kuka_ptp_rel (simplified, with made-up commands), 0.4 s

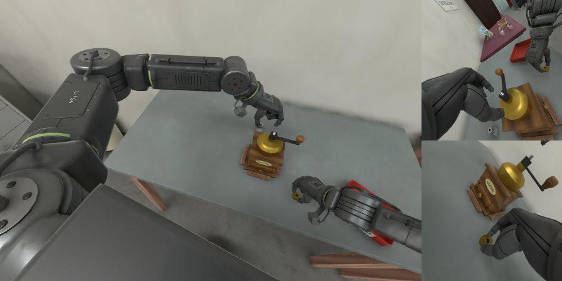R joints 72 58 -110 123 29 -40 55, 414 -142 56, -1 0 -100, 79 62 0, 10, tips 14 22 104, 13 52 106, 5 38 53, -8 36 47, -18 35 43. L joints 84 41 -91 105 86 -42 -1, 514 26 219, 5 -13 -99, -43 89 -14, 24, tips 13 -14 105, 13 -65 105, 5 -37 63, -9 -34 55, -18 -32 50. Torso joints 766. Base. Camera 120 31 626, 53 25 -81, 43 -90 0

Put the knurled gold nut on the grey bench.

R: PTP_REL {A1 -5.22, A2 -1.98, A3 1.33, A4 -3.56, A5 -5.26, A6 -0.35, A7 4.30}
R: GRIP(0.0)
L: PTP_REL {A1 1.20, A2 -6.10, A3 -0.31, A4 -3.86, A5 2.57, A6 -4.93, A7 -14.48}
L: GRIP(24.5)
